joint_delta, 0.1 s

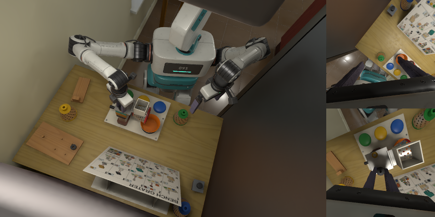R joints 147 61 -118 109 -58 104 94, 364 -314 207, 0 0 -100, 76 65 0, 28. L joints 151 8 -117 63 -30 107 -101, 401 60 359, 0 0 -100, 50 -87 0, 128. Torso joints 330. Base. Camera 790 -242 1171, -40 13 -91, 2 99 13

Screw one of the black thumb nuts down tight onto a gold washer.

R516497479499509490762492 L500501500501500500500500 B500500500
